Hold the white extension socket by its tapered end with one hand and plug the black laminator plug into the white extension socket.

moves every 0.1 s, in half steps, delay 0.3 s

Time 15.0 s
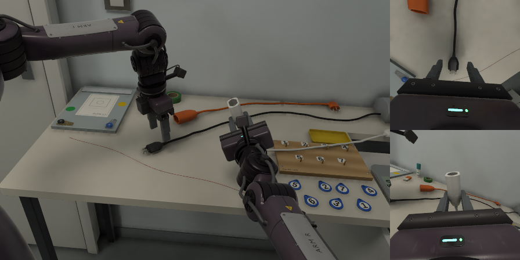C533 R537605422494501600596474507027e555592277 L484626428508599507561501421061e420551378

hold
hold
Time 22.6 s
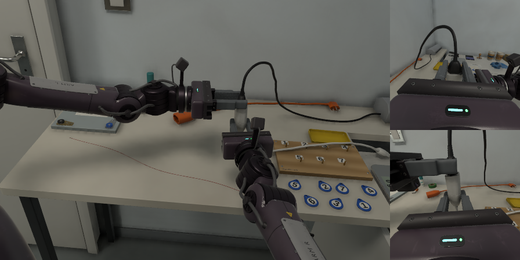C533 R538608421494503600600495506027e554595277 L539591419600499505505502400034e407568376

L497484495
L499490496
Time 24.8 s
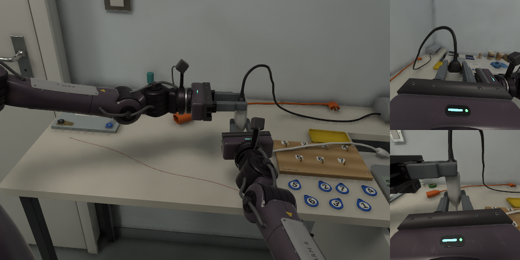C533 R538607421494503600600495506027e554595277 L539591419600500505505502400034e407568376

L498486497
hold
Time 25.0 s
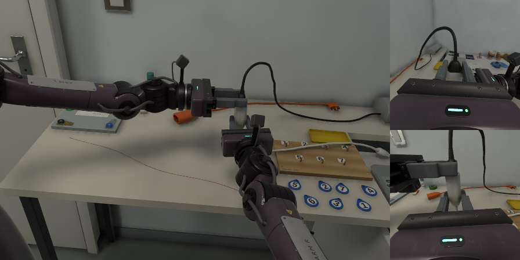C533 R537605422494501600600495506027e554594277 L539589419600502505505502400034e406567376

hold
hold
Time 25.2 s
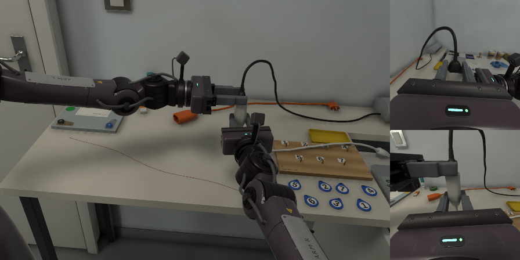C533 R537604422494500600600494506027e554594277 L539588419600503505505501400034e406566376

hold
R501504494500500500531 L500496497
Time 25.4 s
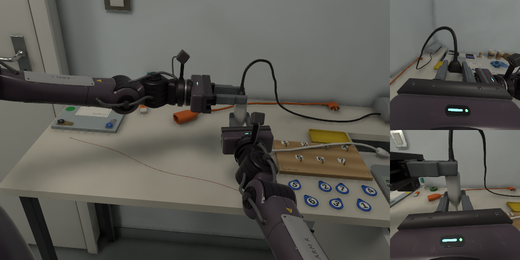C533 R537604422494500600600494506027e554594277 L539588419600503505505501400034e405566376

L500498497
hold
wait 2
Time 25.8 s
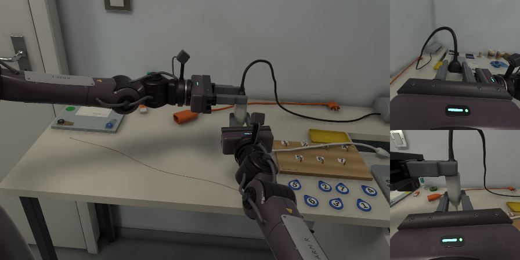C533 R537604422494500600600494506027e554594277 L539588419600503504504501400034e406566376

hold
R500498493
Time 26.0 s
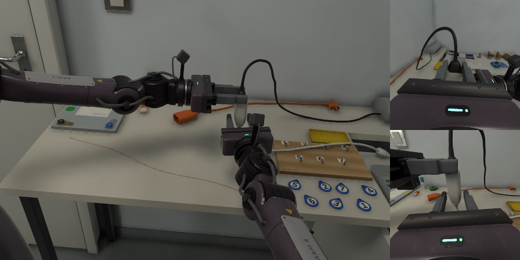C533 R537605422494501600600494506056e554594277 L539588420600503504504501400034e406566376

R500498476
R502496454 L499498498498498501500
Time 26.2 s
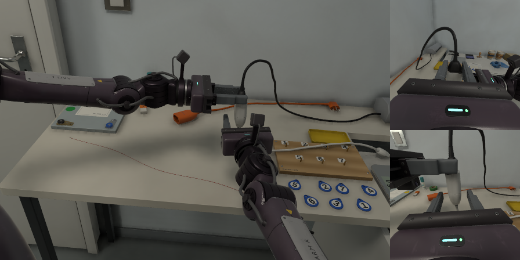C533 R537605421494501600600494506058e554594277 L539588420600503504504501400034e406566376

R504492436 L500498503491492501500
R504486423 L499498513483484500500
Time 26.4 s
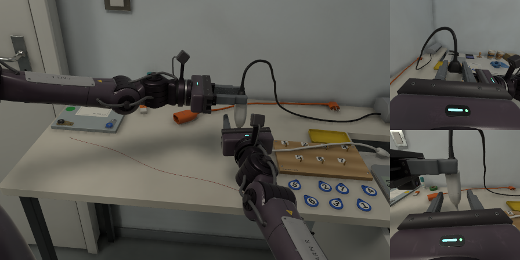C533 R537605420494501600600494506058e556595275 L539588420600503504504501400034e406566376

R505480413500498500500e553498433 L499504523472474502500
R504474409e551492430 L496508530463464504500
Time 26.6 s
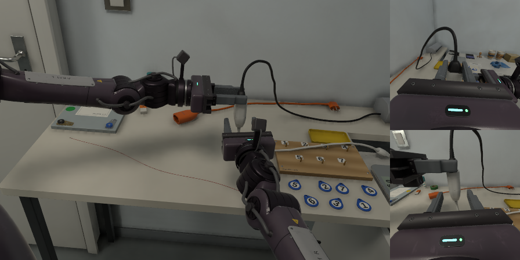C533 R538604413494501600600495506058e561596270 L539588420600503507507498400034e405566376

R504468409e545490429 L493510532461462503500
R503466412e538490429 L490514531459462505500
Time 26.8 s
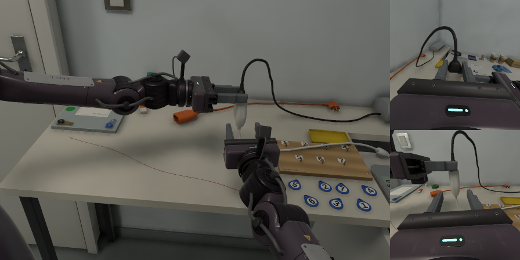C533 R538603404494501600600495506058e567596262 L539589423599505516516488402034e405566375

R503466422e531488436 L489518530459462505500
R502468434 L490520527459462505500
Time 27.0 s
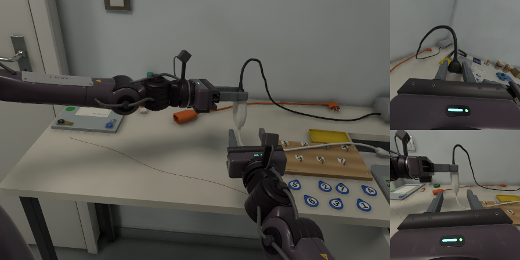C533 R539599392493501600600495507058e572595253 L538591428594511532534470411034e404566375

R502474452 L487522524461462503500
R503482466 L486524522461462503500
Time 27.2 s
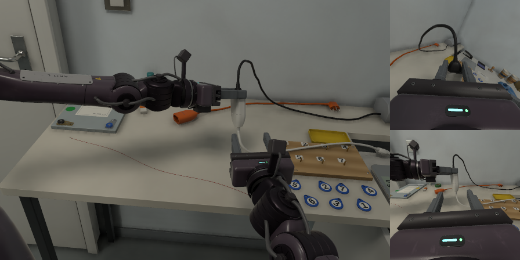C533 R539596385493501600600495507058e576594246 L537593430590516540543460419034e405565375

R501490480 L485528520459462505500
R500494493 L483528517459462505500
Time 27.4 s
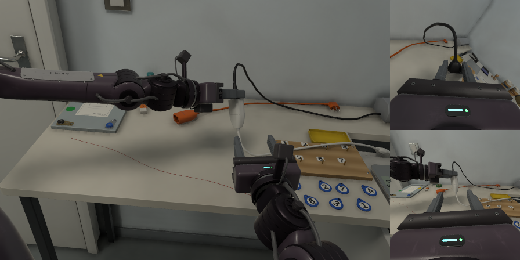C533 R540593380493501600600495507058e578593241 L536595433583524550555450433034e406565376

L482530513459462505500
L480532509459460505500e545484512
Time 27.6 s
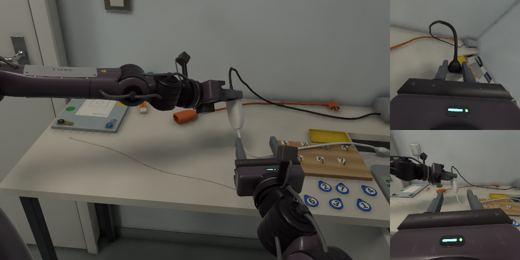C533 R540592378493501600600494507058e578592239 L534599436575534557564441450034e408564377

L480532507459460505500e549484510
L480532502458462503500e551484510
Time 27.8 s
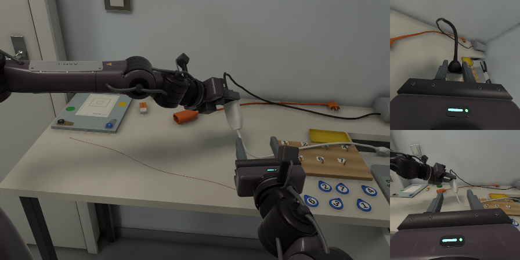C533 R540592378493501600600494507058e578592239 L531603438564547561572435475034e411563378

L478536501458462503500
L479536498461462503500
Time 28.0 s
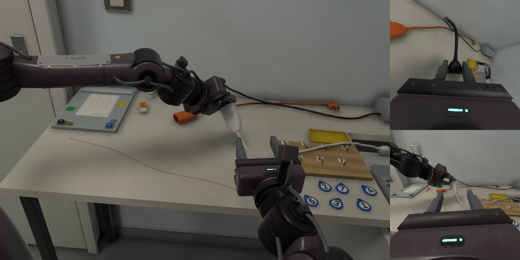C533 R540592378493501600600494507058e578592239 L530606439556554562574434491034e416561379

L480538492459462505500
L480536489459462505500
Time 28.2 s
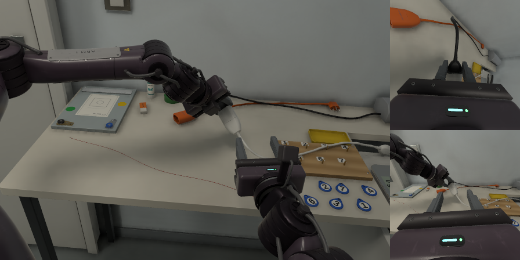C533 R540592378493501600600495507058e578592239 L527610439547565560574434512034e421560380

L481534487459462505500
L478536483459462505500
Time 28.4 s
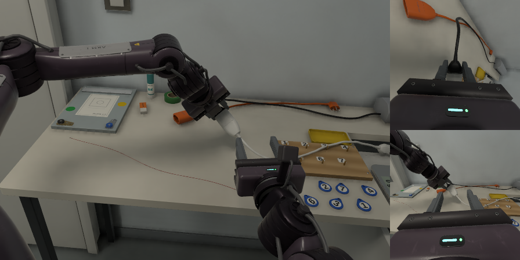C533 R540592378493501600600495507058e578592239 L525615439538574555572439533034e427559381

L482536481459462505500
L483534480461460503500
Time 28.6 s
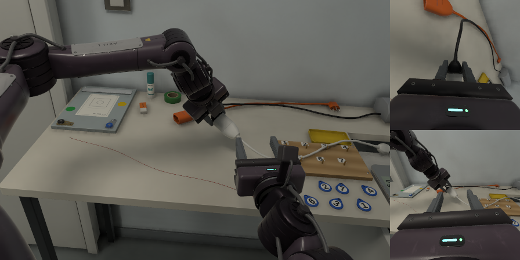C533 R540592378493501600600495507058e578592239 L522620438527585546565449556034e432559381

L485534476461460503500
L486534473461464503500e563492489
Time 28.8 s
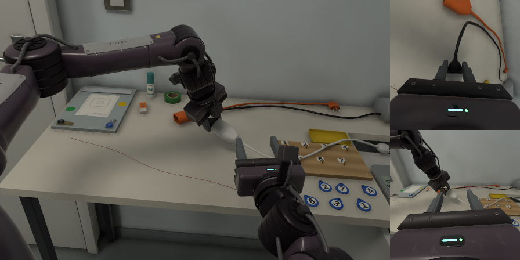C533 R540592378493501600600494507058e578592239 L521623436522590538559457569034e438560381

L488532476465470503500e560490487
L491526484475476503500e548502488
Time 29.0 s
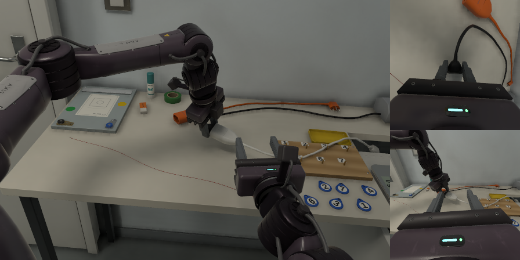C533 R540592378493501600600495507058e578592239 L519627434516595527547469582034e444561380

L494526487487486502500e531506492
L495524493496496501521e517504496
